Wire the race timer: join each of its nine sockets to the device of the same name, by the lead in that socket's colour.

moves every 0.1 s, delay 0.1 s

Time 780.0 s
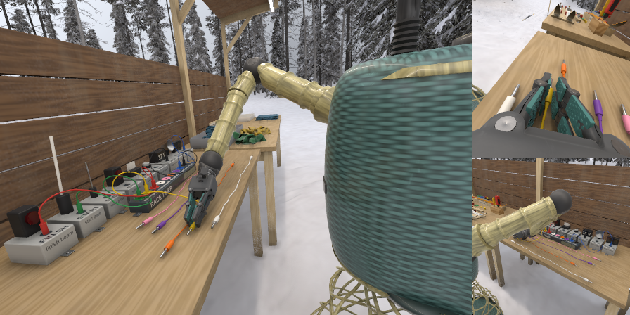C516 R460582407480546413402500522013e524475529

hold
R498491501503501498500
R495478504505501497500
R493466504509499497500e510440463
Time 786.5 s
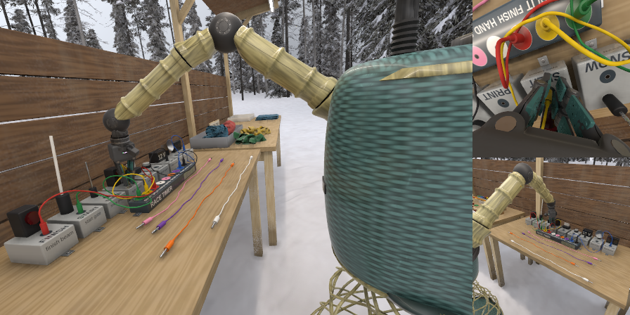C516 R387567468490599510427500432013e497450459

R500498498500500500512
hold
hold
hold
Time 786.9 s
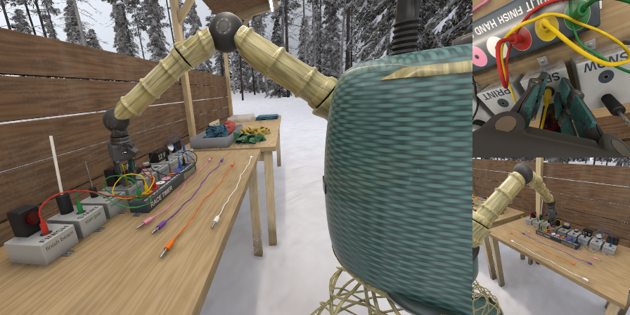C516 R387567467490599510427500432025e497450458

hold
hold
R501498499500500500505
R503489497
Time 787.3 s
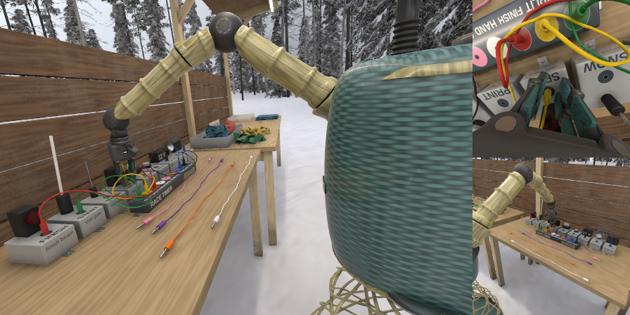C516 R387567467490599510427500432025e497450458

R506478494e511487501
R508467490497502499500e515484505
R510462487493505498500
R513461483489508496500
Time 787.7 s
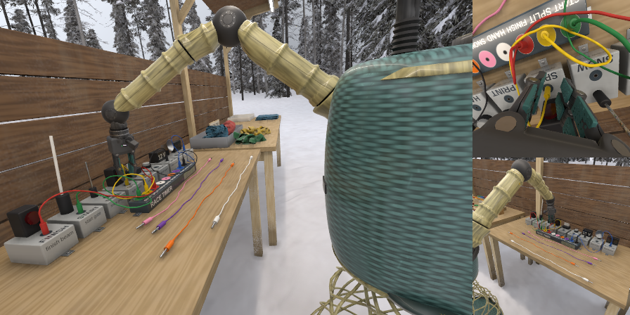C516 R389558465491599509426499433030e501445459

R517463477486509495500
R520468471485510495500
R523477466485511494500
R525487463485512494500
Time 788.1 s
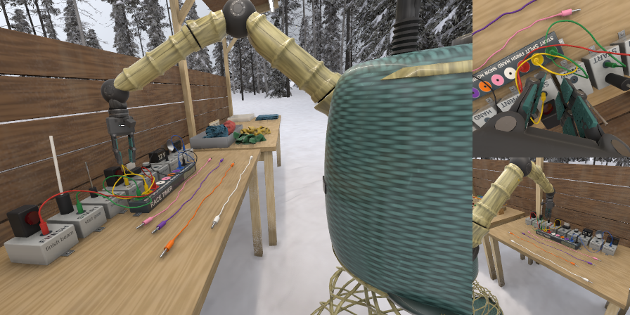C516 R396542455497600491418492444030e509438464

R525496462486512494500
R526501462486511494500
R526505461485511494500e511497516
R526506460485512494500e511498518
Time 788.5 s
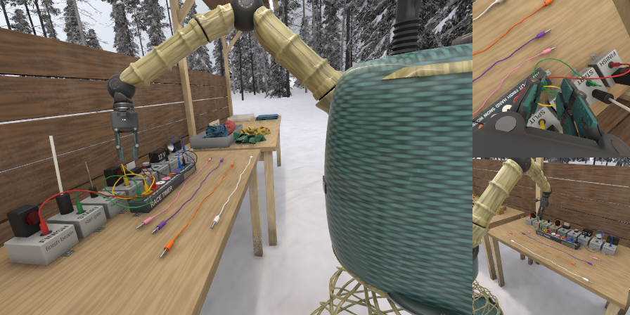C516 R408539439502596471408490461030e515433467

R528507460485513494500e511497517
R529506460486512495500e512497518
R529507459486512496500e512499519
R529508460485512497500
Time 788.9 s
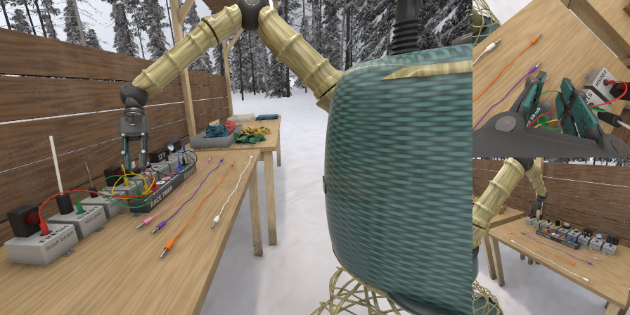C516 R420542422502587451402491481030e520432474

R529508459485511497500
R529508460486510497500
R530510460485510498500
R530514461485510499500
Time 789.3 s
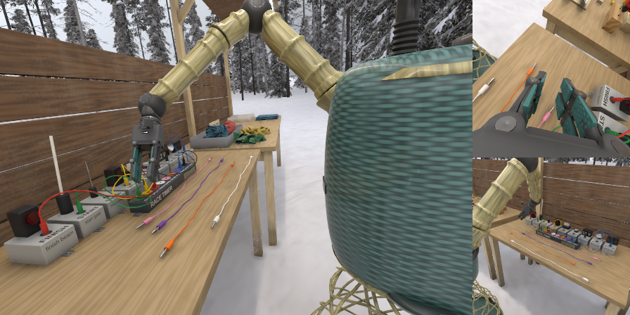C516 R432545404496575434400494499030e524433483

R529520465485509499500
R524528471486507499500
R519534477486506499500
R513536487487505499500
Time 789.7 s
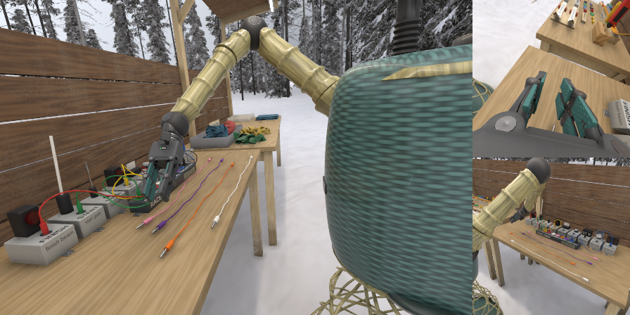C516 R445554389488560421401497513030e520446500

R508535495489504500500
R504530498493502500500
R503523499
R501513499
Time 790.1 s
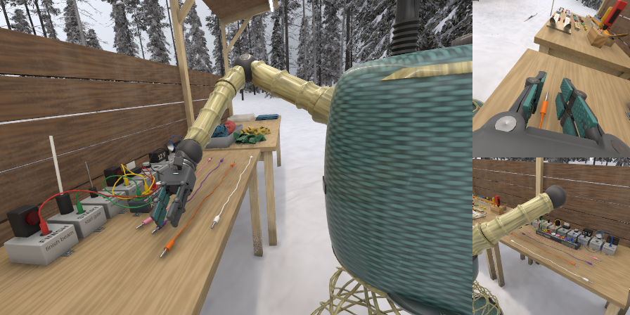C516 R449569386483547413402500519030e513474518

R501505499
hold
hold
R498509500500502500491
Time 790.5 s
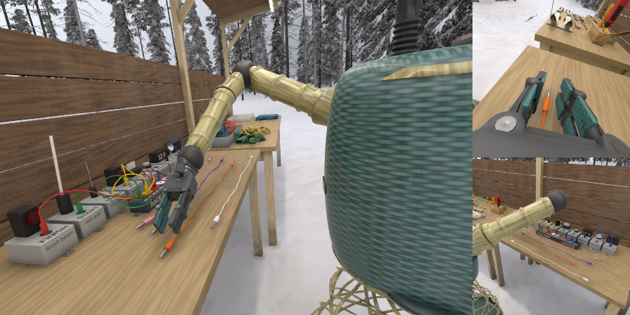C516 R449572386484547413402500519030e512478519

R496517500
R497520501500501500500
R499518500
R500514500
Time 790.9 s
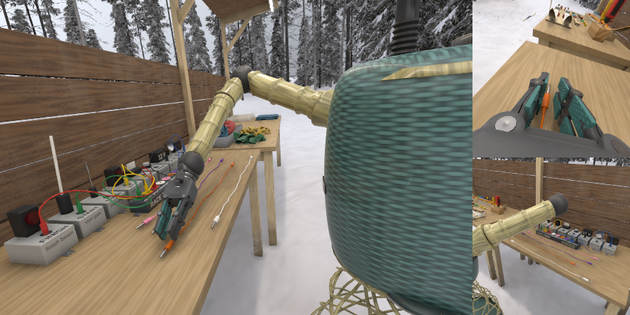C516 R448578386482547414402500520021e509484521

R500510500
R499505500
hold
hold
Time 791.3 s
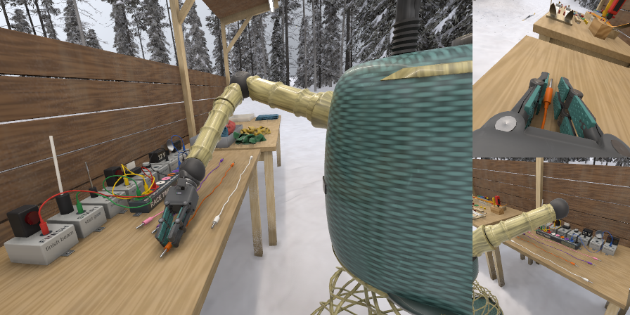C516 R448582386482547413402500521021e508488522

R500503500500501500480
hold
hold
hold
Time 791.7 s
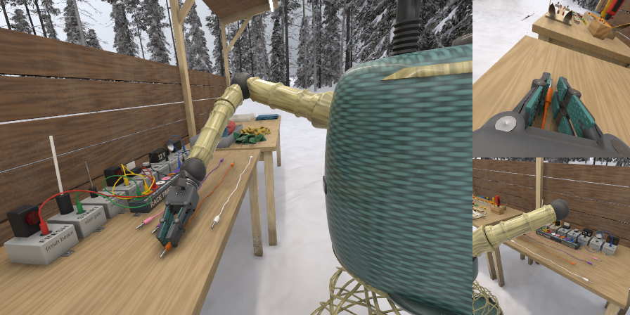C516 R448582386481546413402499521013e508490523

hold
hold
R499492503502500498500
R498480508503500497500
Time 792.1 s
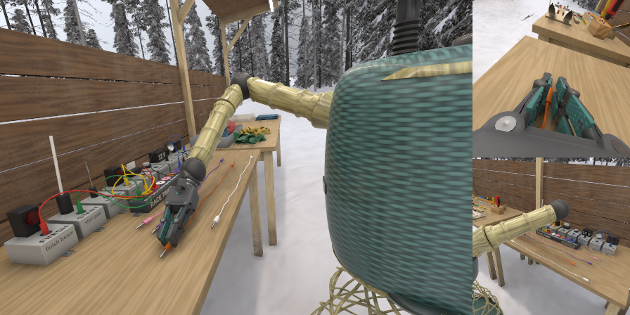C516 R448582386481546414402500521013e508490523

R497468510505499496500e512441478
R496463511508499494500e515432470
R494459512510499493500e520430465
R494455513511498492500e523435464
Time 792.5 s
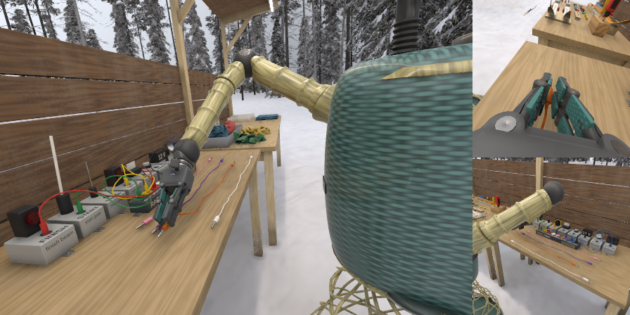C516 R446568391485555418402505521013e513468515

R494454515511497492500e525438459
R492452517512496492500e525439452
R491453520512496492500e523448452
R490455525512495493500
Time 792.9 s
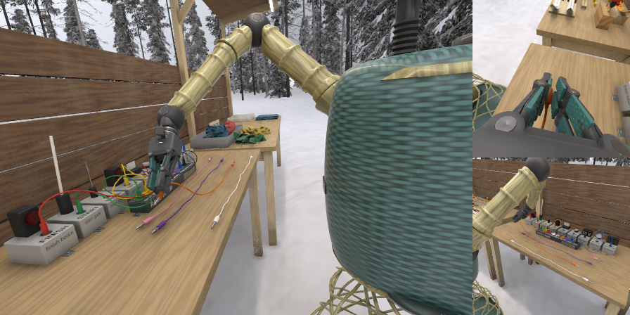C516 R443547398496569428402513518013e524441498

R489462532512494494500
R487468538512494494500
R486477543512493494500
R487486545512492495500
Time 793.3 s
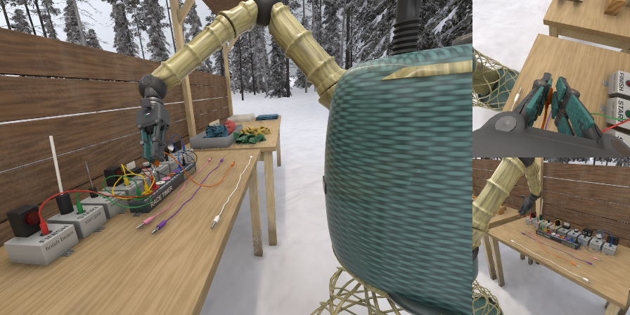C516 R438531413508580441403519513013e532427483

R486492547513492496500
R487496546513492497500e490502489
R488498546513491499500
R488499547513491500500
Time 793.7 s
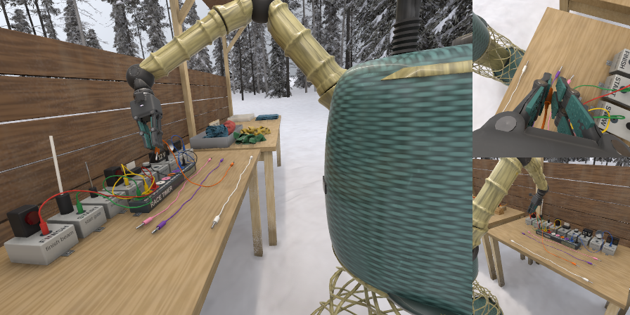C516 R432528433518589458403522505013e529426477

R489498546514491501500
R490498545514491502500
R490498545514491503500e497500493
R491498545514491504500e498499494
